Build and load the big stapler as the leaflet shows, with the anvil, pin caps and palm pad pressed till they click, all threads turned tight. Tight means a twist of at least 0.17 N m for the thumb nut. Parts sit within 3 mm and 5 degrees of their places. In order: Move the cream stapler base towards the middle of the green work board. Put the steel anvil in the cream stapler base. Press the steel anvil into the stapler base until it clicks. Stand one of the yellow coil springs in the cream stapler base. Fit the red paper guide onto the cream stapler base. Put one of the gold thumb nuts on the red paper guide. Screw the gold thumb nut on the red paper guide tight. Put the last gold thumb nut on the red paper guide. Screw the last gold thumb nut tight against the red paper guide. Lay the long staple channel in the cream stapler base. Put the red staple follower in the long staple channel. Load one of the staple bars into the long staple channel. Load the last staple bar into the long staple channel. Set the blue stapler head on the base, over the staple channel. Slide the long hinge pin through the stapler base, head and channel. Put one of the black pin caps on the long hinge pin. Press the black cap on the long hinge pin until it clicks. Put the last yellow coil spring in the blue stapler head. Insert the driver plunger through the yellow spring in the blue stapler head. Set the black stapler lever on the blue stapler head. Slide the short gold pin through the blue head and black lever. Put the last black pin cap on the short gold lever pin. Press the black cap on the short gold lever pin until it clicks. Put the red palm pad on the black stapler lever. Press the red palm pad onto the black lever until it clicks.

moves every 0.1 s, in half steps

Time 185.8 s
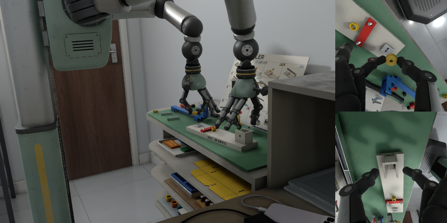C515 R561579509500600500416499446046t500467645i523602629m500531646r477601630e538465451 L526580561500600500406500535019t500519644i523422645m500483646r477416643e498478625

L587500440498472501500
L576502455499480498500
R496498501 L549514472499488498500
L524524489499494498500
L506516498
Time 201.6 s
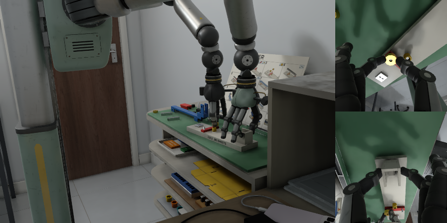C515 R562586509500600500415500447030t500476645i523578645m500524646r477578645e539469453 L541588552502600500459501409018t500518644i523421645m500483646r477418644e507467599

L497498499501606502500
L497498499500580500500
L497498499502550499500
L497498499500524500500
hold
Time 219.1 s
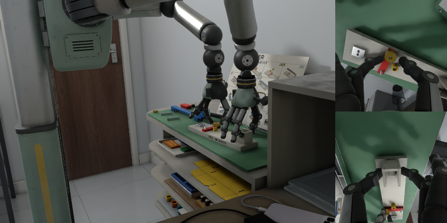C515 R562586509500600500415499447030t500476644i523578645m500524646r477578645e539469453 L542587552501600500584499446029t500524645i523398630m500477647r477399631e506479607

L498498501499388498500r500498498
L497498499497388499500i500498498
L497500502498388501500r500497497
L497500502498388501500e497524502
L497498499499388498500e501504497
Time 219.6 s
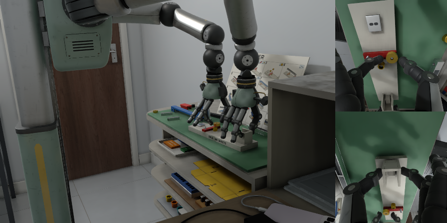C515 R562586509500600500415499447030t500476644i523578645m500524646r477578645e539469453 L542588553501600500593499536030t500525645i523399631m500477647r477399631e505487609

L497498499499388498500e501502497
L497498499497388499500e502500496
L498498501497388499500e501504497
L498498501497388499500e502500496
L498498501497388499500e502500496
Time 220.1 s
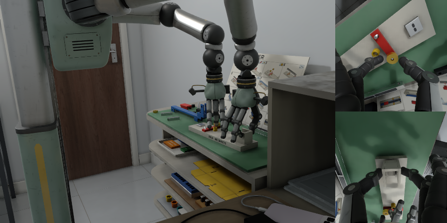C515 R562586509500600500415499447030t500476644i523578645m500524646r477578645e539469453 L542588552502600500505500600030t500525645i523399631m500477647r477400631e505487609

L497498499497388499500e502502496
L497498499497388499500e501506497
L496498501498388501500e501502497
L497498502497388499500e504496495
L498498501499390498500e501500497
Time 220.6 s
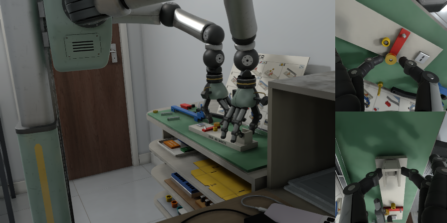C515 R562586509500600500415499447030t500476644i523578645m500524646r477578645e539470453 L542588552501600500416501554030t500525645i523399631m500477647r477400631e505487609

L497498499497396499500
L496502501498420501500
L497506502500450500500
L498504501500476500500
hold
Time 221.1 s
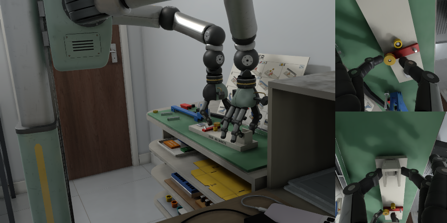C515 R562586509500600500415499447030t500476644i523578645m500524646r477578645e539469453 L542588552501600500400501494030t500525645i523399631m500477647r477400631e504491610

hold
hold
hold
L499498503t500499500i500498498m500502500r500498498
L501498502t500495500m500505500
L501498502
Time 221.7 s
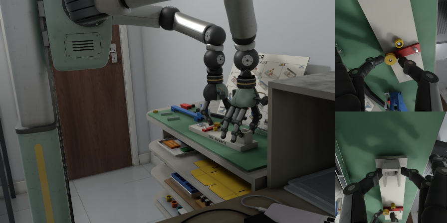C515 R562586509500600500415499447030t500476644i523578645m500524646r477578645e539469453 L543588553501600500400501494027t500523645i523399631m500479647r477400632e504491610

L498498501499504498500t500495500i500498498m500505500
L498498501502518499500t500499500m500503499e502490496
L498498501502536499500t500496498i500500499m500508497r500499499
L497498499500568500500t500494497i500504503m500512495r500503503
L497498499500596500500i500506505r500506505e506474491
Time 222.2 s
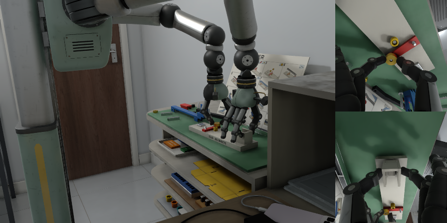C515 R562586509499600500415499447030t500476644i523578645m500524646r477578645e539469453 L543588553501600500403501523019t500520644i523403634m500483646r477402633e505489609

L497498499503608501500t500492498i500505504m500512496r500507505
L497496499503612501500t500491498i500504503m500513496r500506505
L498498501502612499500t500490497m500514495r500505503e507470488
L498498501500612500500t500489496i500503502m500515494r500505503
L498498501503612501500r500505503
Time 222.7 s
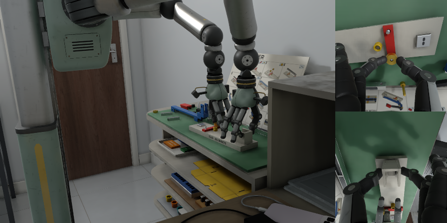C515 R562586509500600500415499447030t500476644i523578645m500524646r477578645e539469453 L543588553501600500479500598017t500519644i523410640m500485646r477412640e506480606

L500498500503614501500r500506503e507466481
L499498498502614499500t500493498m500509497
L499500498500614500500t500494498m500508498
L497500499501610502500t500496499i500497498m500505499r500499499e503468476
L499500498503612501500i500496497r500495497
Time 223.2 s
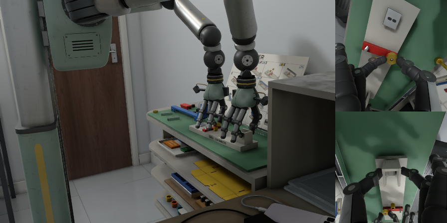C515 R562586509500600500415499447030t500476644i523578645m500524646r477578645e539469453 L543588553501600501575499567017t500519644i523410639m500484646r477416642e507471601

L499500498502612499500i500495496r500494497e502484484
L499500498500612500500e501500497
L498500501500610500500i500499499r500496498e501502497
L497500499502612499500i500502501e501500494
L497500499502612499500e502510499
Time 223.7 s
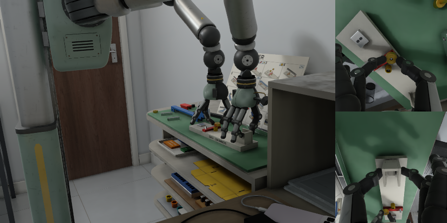C515 R562586509500600500415499447030t500476644i523578645m500524646r477578645e539469453 L543588553502600500598499478017t500518644i523407637m500483646r477409638e507467599

L497500499503612501500r500499499e502510499
L497500499503612501500r500499499e501504497
L497500499502612499500m500507497e501502494
L498500501500612500500m500508497r500501500e501502497
L501502502503612501500e502506499
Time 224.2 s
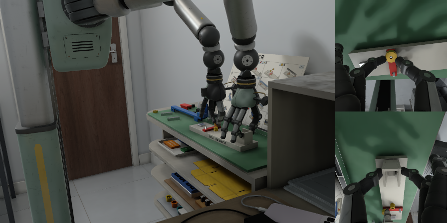C515 R561586509500600500415499447030t500476644i523578645m500524646r477578645e539470453 L542588553501600500520500402016t500517644i523409638m500483646r477409638e507467599

L503500501502612499500e501508502
L502502499500612500500r500499500e501502497
Rt500512496 L499502498502612499500e501502494
L499502498502608499500
L499502498500580500500
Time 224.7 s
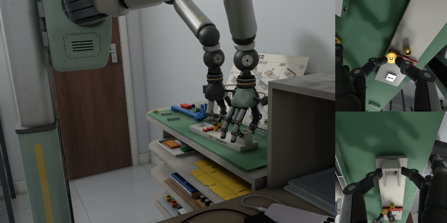C515 R561586509499600499415499447030t500476644i523578645m500524646r477578645e539469453 L543588553502600501428502431013t500517644i523409638m500486644r477408638e507466598

L496504498501548502500
L496504498500522500500r500500499
hold
L496506501498500501500t500497499r500500499
Li500501501m500506499r500501501
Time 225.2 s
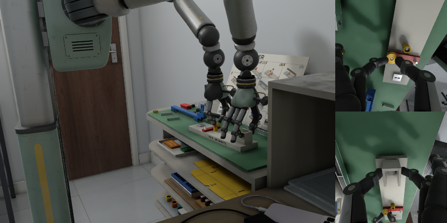C515 R561586509499600500415499447030t500476644i523578645m500524646r477578645e539469453 L543588553502600500418502442012t500517644i523409638m500487644r477409637e507464596

Lt500496499i500503502m500507499r500502502
L498498501500500500500t500495498i500504503m500508498r500503502
Lt500494498i500505503m500509497r500505503
Lt500494498i500504503m500510496r500506503
Lt500495499i500504502m500510496r500506503
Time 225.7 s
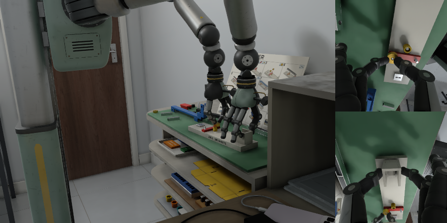C515 R562586509499600500415499447030t500476644i523578645m500524646r477578645e539469453 L543587553501600501418501443008t500514643i523414641m500489645r477415641e507464596

L498498501500500500500t500494498i500503502m500511495r500506503
Lr500505503
Li500503501r500504502
Li500502501r500503502
hold
L497502499t500496498i500498499m500509496r500498499
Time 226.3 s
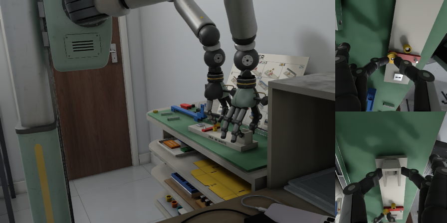C515 R562586509500600500415499447030t500476644i523578645m500524646r477578645e539469453 L543587553501600501418501443007t500514643i523418643m500489645r477421645e507464596

L496506498499498498500t500502500i500490494m500500499r500488493
L496508498t500509502i500483489m500491502r500481488
L497506499500498500500t500511502i500484488m500488502r500482488
L497502499500488500500t500513503m500487502r500486490
L496498498500474500500t500514504m500494501
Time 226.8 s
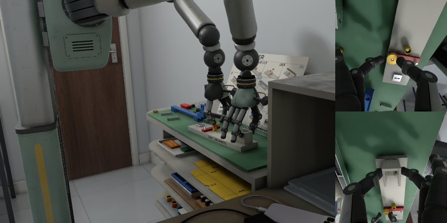C515 R562586509499600500415499447030t500476644i523578645m500524646r477578645e539469453 L543588552501600500422501437027t500522644i523403634m500477646r477399631e507464597

L496494501500446500500i500498498
L497494502497414499500t500502500
L497498502497394499500t500498500
L498498504497388499500t500497499
L497498502497388499500
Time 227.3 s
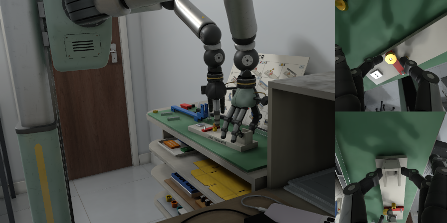C515 R562586509500600500415499447030t500476644i523578645m500524646r477578645e539469453 L543587553501600500497500400031t500525645i523404635m500476647r477397629e507471602

L497500502499386498500
L498500501500390500500
L497498499498390501500
L497504499497410499500
L497514502499438498500
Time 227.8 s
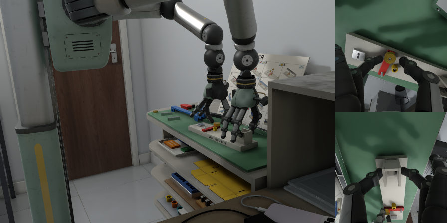C515 R562586509500600500415499447030t500476644i523578645m500524646r477578645e539469453 L543588552501600500578499438031t500525645i523404635m500477647r477397629e506480607

L497516502500466500500
Le501506494
L497500499500498500500
hold
L497498499i500493494m500501500
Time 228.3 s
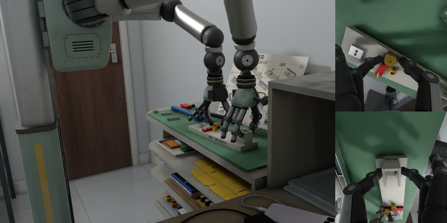C515 R562586509500600500415499447030t500476644i523578645m500524646r477578645e539469453 L543590553501600500584499446031t500525645i523404635m500477647r477397629e506482607

Lt500497500m500504500
L497498502t500495500m500505500
L495498503500502500500m500505500
Lt500495500m500504500
L497498499500512500500t500498499i500498498m500505498r500501501
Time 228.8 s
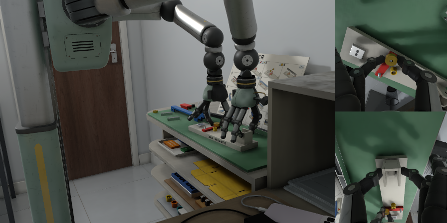C515 R562586509500600500415499447030t500476644i523578645m500524646r477578645e539469453 L542590553501600500584499446022t500521645i523400631m500481647r477397629e506482607

L497498499500526500500t500494498i500501500m500511496r500503503
L498498501502554499500t500490496i500504503m500517493r500506505
L498498501502586499500t500489496i500506505m500517493r500508506
L498496501502604499500t500489496i500505504r500506505
L497496499500612500500i500503502m500516494r500506505e504462478
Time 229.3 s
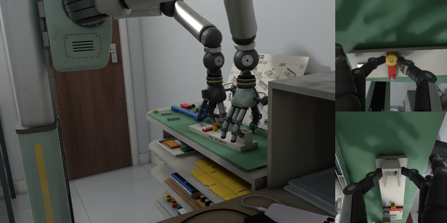C515 R562586509500600500415499447030t500476644i523578645m500524646r477578645e539469453 L542590553502600501538500408018t500519644i523407637m500484646r477405635e507477605

L497496499501612502500i500503502r500507505
L497496499503614501500r500506504
L502496499501594497500i500503502
L502498499499564498500i500503502m500517493r500504502
R498498501 L494500502501470502500
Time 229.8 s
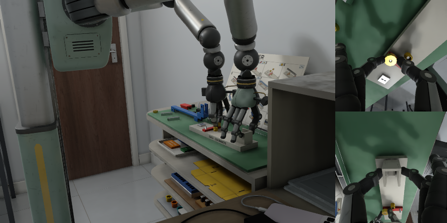C515 R562586509499600500415499447030t500476644i523578645m500524646r477578645e539469453 L543590553502600500456501410019t500519644i523412641m500482647r477413641e507469600

Lm500518493r500504502
Lm500518493r500505502
L494498502500498500500
Lt500491497r500505502
Lt500495499m500509497r500501500
Lt500499500m500500501r500497499
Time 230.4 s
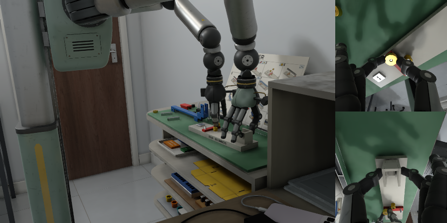C515 R562586509500600500415500447030t500476644i523578645m500524646r477578645e539469453 L542590553501600501474501403018t500519644i523413641m500483646r477420644e507471601

L496500501500496500500t500500499m500499500
Lt500500499
L498496501500490500500t500501499m500499499
L498490501500476500500t500502500
L498488501499448498500t500504500m500497499
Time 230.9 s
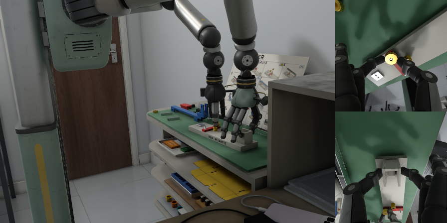C515 R562586509500600500415499447030t500476644i523578645m500524646r477578645e539469453 L542589553501600501483501401023t500521644i523413641m500480646r477416642e507471601

L497494502499416498500m500497500
L497498499497396499500t500502500i500497498r500497498
L498498501497388499500t500501501i500492494r500489493
L498498501499386498500t500501501i500489491r500487491
L496500501500388500500i500489492r500487491e499532506
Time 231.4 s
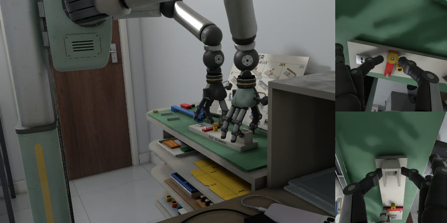C515 R562586509500600500415499447030t500476644i523578645m500524646r477578645e539469453 L542588553501600501569500427028t500524645i523407637m500478646r477408637e506479607

L496500501500408500500i500492493r500491493
L498498501499444498500i500495496
L498500501499466498500r500498498
L498504501500468500500r500496497
L498506501500472500500
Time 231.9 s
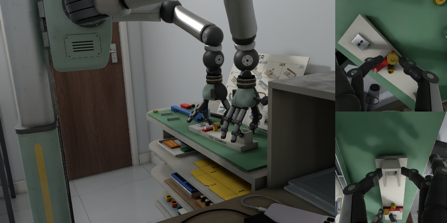C515 R562586509500600500415499447030t500476644i523578645m500524646r477578645e539469453 L542589553501600501597499475029t500524645i523398630m500478646r477400632e506484608

Lr500497497
Lr500499499
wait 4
L496498501
hold
hold
hold
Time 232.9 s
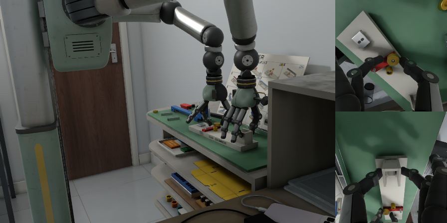C515 R562586509500600500415499447030t500476644i523578645m500524646r477578645e539469453 L542589553501600501598499481029t500525645i523398630m500478646r477397629e505485608

L500500500i500499499m500503500
L502500499m500504500
L500498500500502500500m500504500
Lm500504500
Lt500495499i500501501m500505499
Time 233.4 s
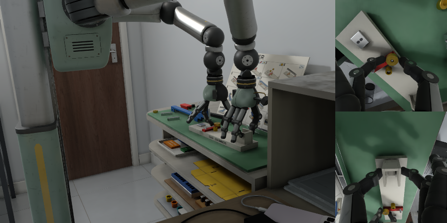C515 R562586509500600500415499447030t500476644i523578645m500524646r477578645e539469453 L542589553501600501598499480024t500525645i523397629m500482646r477397629e506485608

L498498501500502500500t500484495i500505504m500520492r500504504
L498498501500512500500t500497500i500500501m500501500r500500499
L498498501500524500500t500493498i500501501m500511496r500501501
L497498499500528500500t500481492i500504503m500528485r500504503
L497498499500528500500t500470485i500506505m500542472r500506505
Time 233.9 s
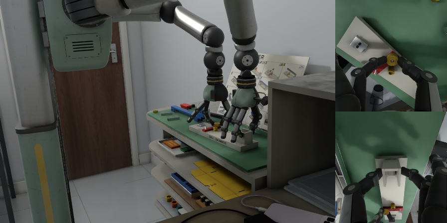C515 R562586509500600500415499447030t500476644i523578645m500524646r477578645e539469453 L542590553501600501593500464017t500521644i523401632m500486645r477401632e506484607

Rm500480493 L497498499500528500500t500472486i500506505m500539475r500506505
L497498499500528500500i500506505m500538476r500506505
L497496499500528500500t500474487i500507505m500537477r500507505
L497496499500528500500t500474488i500507504m500536478r500507505
L497498499500522500500t500475488i500507504r500506504
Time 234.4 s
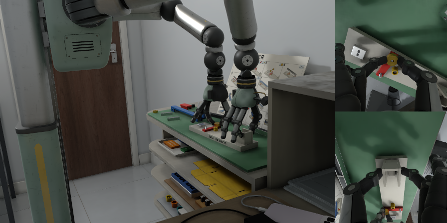C515 R562586509500600500415499447030t500476644i523578645m500524646r477578645e539469453 L543590553501600501581500442016t500520644i523412640m500486645r477410639e506482607

L496498498499514498500i500507504m500536479r500506503
L496496498499510498500i500507504
L496498501500510500500i500507503r500504502
R497498499500500500500 L496498501500512500500i500505502r500505503
L497498499500512500500t500476489i500504502m500535480r500506503
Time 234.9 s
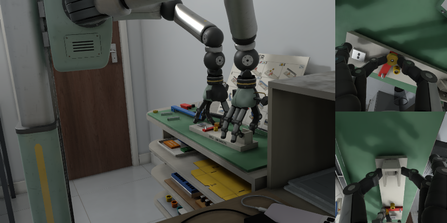C515 R562586509499600500415499447030t500476644i523578645m500524646r477578645e539469453 L543590553501600501576500435017t500520644i523420644m500486645r477417643e506481607

L497498499500510500500
L498498501500500500500
hold
hold
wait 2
L496498501t500477490m500533481r500501500
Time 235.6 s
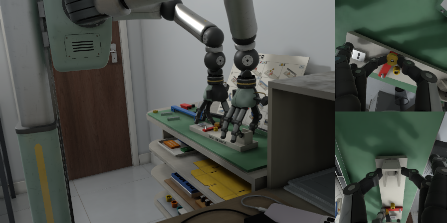C515 R562586509499600500415499447030t500476644i523578645m500524646r477578645e539469453 L543590553501600501576500435017t500520644i523422645m500486645r477422645e506481606

Lt500489496m500517493
Lt500501500m500501500r500499500
Lm500499500r500499500
hold
Lt500500499
Lt500501500m500499500
Lt500505500i500497499m500494500r500497499
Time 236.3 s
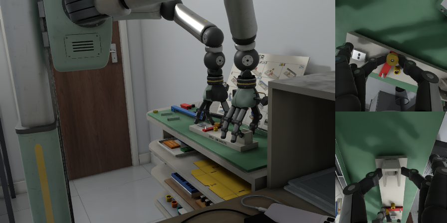C515 R562586509499600500415499447030t500476644i523578645m500524646r477578645e539469453 L543590553501600501575500434022t500523644i523422645m500484646r477421645e506481606

Lt500506500i500486493m500490500r500487493
Lt500506500i500483490m500492500r500486492
L498494501t500502501i500485490m500496501r500488492
L498478501t500500501i500491493r500490493
L491460504500496500500t500498500r500491493
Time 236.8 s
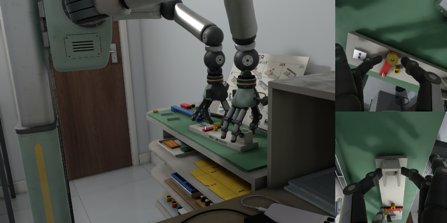C515 R562586509499600500415499447030t500476644i523578645m500524646r477578645e539469453 L543588553501600501575500434036t500529645i523406636m500475647r477406636e506480607

L463458517500486500500r500492494
L433468530500478500500t500499500i500496497
L410478545500468500500i500496497
L400486555500460500500i500496497r500498498
L402492565498456501500i500496496
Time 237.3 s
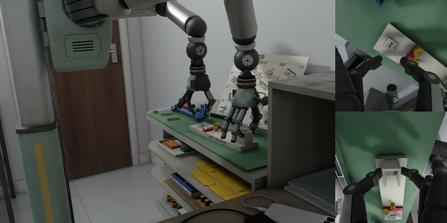C515 R562586509499600500415499447030t500476644i523578645m500524646r477578645e539469453 L525580562501600501589499454035t500527645i523401632m500475647r477399631e499477623

Re501500504 L407496574498454501500e445502587
L420498582500452500500r500497497e439500581
L430498590500450500500e427504585
L436500591498450501500e419504580
L437500593498450501500
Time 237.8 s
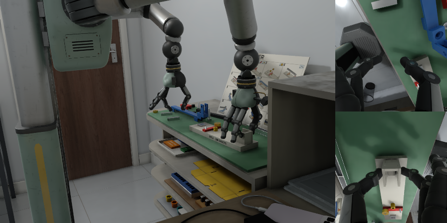C515 R562586509499600500415499447030t500476644i523578645m500524646r477578645e539469453 L506580582501600500600499493035t500527645i523398629m500475647r477399631e480477646

L438498591500450500500
L437500593501450502500
L437500593501450502500
L439500593500450500500
L445500599500452500500
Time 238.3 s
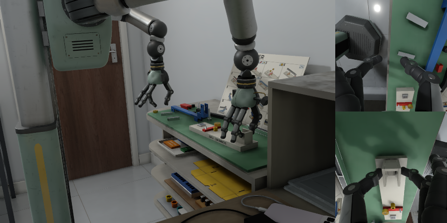C515 R562586509499600500415499447030t500476644i523578645m500524646r477578645e539469453 L489580607501600500592499539035t500527645i523397629m500475647r477399631e448479664

L453500603500454500500
L472504610500456500500
L488508611501460502500
L499512599501466502500
L503516580500474500500
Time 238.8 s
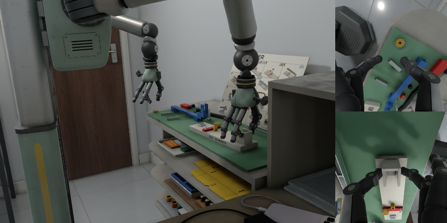C515 R561586509499600500415499447030t500476644i523578645m500524646r477578645e539469454 L481582638500600499566500575035t500527645i523397629m500475647r477399631e420481668

R499498498 L502524547502486499500
L499530517502494499500
L500520500
L499506498
hold
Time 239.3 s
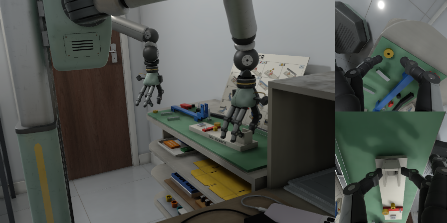C515 R562586509499600500415499447030t500476644i523578645m500524646r477578645e539469454 L482588645501600500561500579035t500527645i523397629m500475647r477399631e419482667

hold
hold
hold
L499496496
L501496494
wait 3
